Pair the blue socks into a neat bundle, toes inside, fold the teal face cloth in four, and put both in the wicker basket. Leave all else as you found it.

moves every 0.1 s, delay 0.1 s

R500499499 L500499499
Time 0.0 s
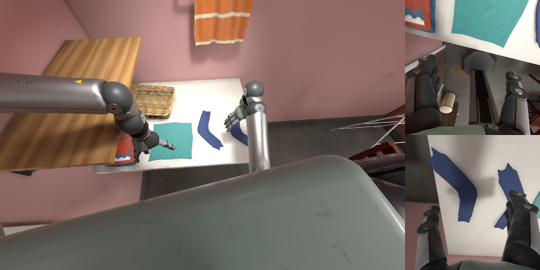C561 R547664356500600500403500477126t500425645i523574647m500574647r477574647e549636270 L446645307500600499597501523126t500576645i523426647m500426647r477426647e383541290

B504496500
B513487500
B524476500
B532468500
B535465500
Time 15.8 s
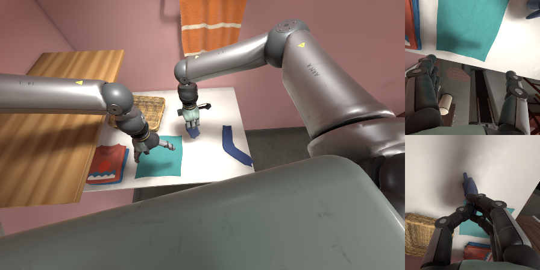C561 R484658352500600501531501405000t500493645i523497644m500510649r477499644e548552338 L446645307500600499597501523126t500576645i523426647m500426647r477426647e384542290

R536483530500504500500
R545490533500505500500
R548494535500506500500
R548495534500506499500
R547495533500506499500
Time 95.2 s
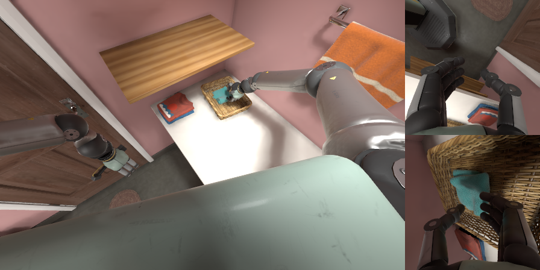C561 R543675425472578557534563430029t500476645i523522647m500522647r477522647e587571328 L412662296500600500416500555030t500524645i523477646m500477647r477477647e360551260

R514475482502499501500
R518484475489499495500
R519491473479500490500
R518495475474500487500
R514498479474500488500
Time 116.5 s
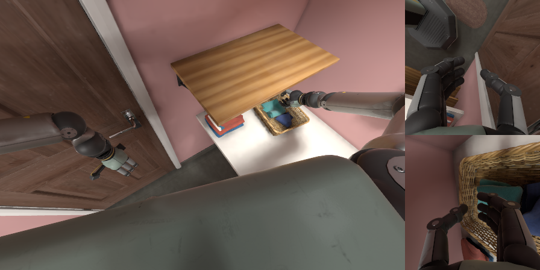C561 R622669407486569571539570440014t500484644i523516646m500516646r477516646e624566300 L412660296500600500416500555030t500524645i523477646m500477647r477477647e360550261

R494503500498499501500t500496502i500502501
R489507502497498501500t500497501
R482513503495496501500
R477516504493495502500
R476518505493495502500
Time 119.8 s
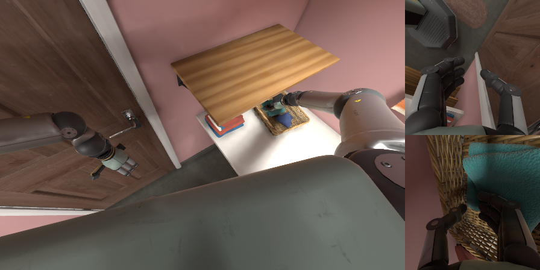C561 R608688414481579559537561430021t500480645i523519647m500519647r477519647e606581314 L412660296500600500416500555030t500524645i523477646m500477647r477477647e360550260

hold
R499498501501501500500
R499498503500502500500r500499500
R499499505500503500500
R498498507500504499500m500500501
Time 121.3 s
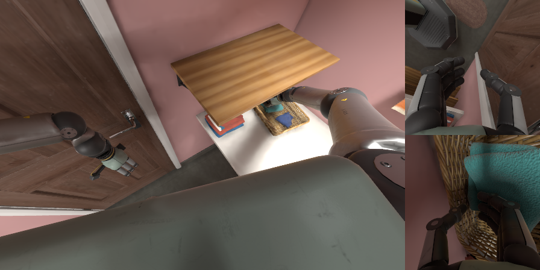C561 R607687421488579561529561426020t500480645i523518647m500518647r477518647e599583317 L412660296500600500416500555030t500524645i523477646m500477647r477477647e360550260

R500498499501500500500
R500498501502500501500
R499498502503500501500
R499498503503500501500
R499497503503500501500
R499497503504500501500
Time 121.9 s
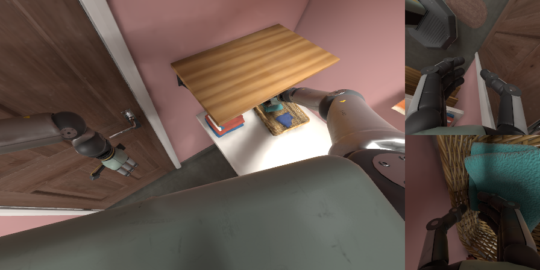C561 R607687423487576563528564429021t500480645i523518647m500518647r477518647e598585317 L412660296500600500416500555030t500524645i523477646m500477647r477477647e360550260

R499498503503500501500
R499498502502500501500
Rm500499500
hold
R499498498501500500500
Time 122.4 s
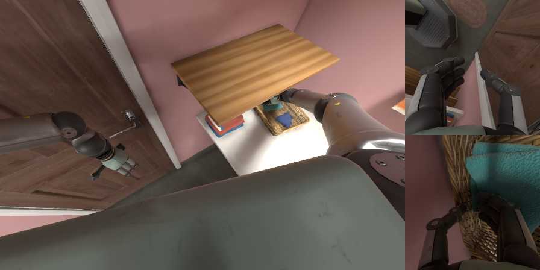C561 R607686425486573566527568431021t500480645i523518647m500519647r477518647e597588317 L412660296500600500416500555030t500524645i523477646m500477647r477477647e360550260

hold
hold
hold
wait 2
R498498498
hold
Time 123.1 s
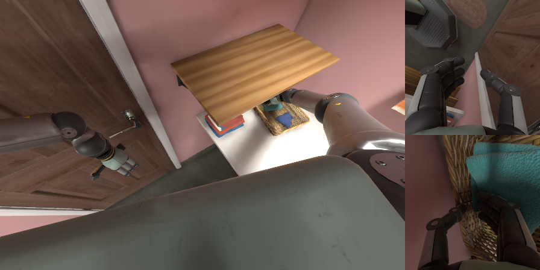C561 R607686425486573567527568432020t500480645i523518647m500518647r477518647e597588316 L412660296500600500416500555030t500524645i523477646m500477647r477477647e360550260

hold
hold
R500499496
R501499493499500500500
R503499489
R503498487499500499500
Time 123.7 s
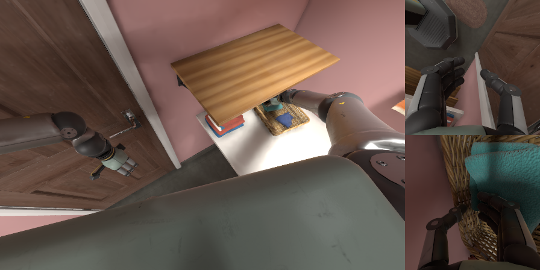C561 R607686423486573566527567431020t500480645i523518647m500517647r477518647e599586316 L412660296500600500416500555030t500524645i523477646m500477647r477477647e360550260

R503499486498500499500m500501500
R504499486
R504499486498500500500
R503499487498500499500
R502497489
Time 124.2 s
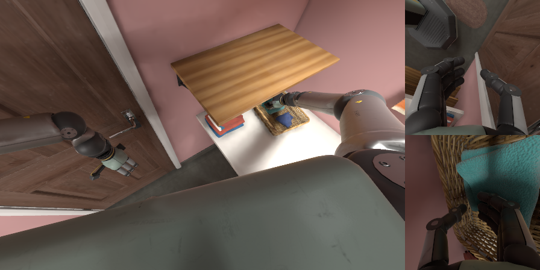C561 R609687416487576564528565429020t500480645i523518647m500518647r477518647e606581313 L412660296500600500416500555030t500524645i523477646m500477647r477477647e360550260

R501493491
R501487494501500501500
R500482496503500501500
R501475495506500502500
R502469493509500504500e520483485
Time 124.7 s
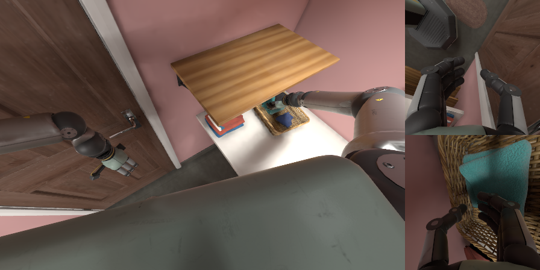C561 R610681413487574566527567431020t500480645i523518647m500518647r477518647e612576310 L412660296500600500416500555030t500524645i523477646m500477647r477477647e360550260

R503473492508500504500
R502480494506500503500
R500490497
R499496499501499500500
hold
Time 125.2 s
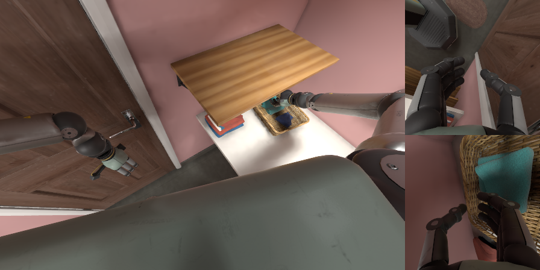C561 R611671411483566573524575438020t500480645i523518647m500518647r477518647e620570303 L412660296500600500416500555030t500524645i523477646m500477647r477477647e360551261

R500499499501500500500
hold
hold
R502496490t500498500i500502500m500501500r500502500
R506494481499500501500t500495500i500505500m500505500r500506500
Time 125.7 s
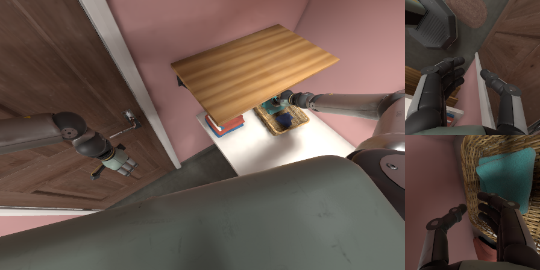C561 R611671411483565574524576439020t500480645i523518647m500518647r477518647e621570303 L412660296500600500416500555030t500524645i523477646m500477647r477477647e360550260

R513490467498499502500t500492500i500508500m500508500r500509500
R518486456498498503500t500490500i500511500m500511500r500511500
R520484449498499503500t500488500i500512500m500511500r500511500
R520484447497499503500t500488500i500512500m500512500r500511500
R519486446494499501500t500490500i500509500m500509500r500509500
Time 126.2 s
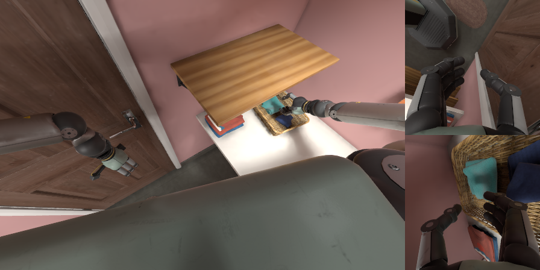C561 R620665389480567571521574436045t500468645i523531647m500531647r477531647e631562287 L412660296500600500416500555030t500524645i523477646m500477647r477477647e359550261

R518488445491499499500
R516490446488499497500
R516492444485499496500e508486461
R516492444484500495500e505487464
R516492445484500495500e503488468
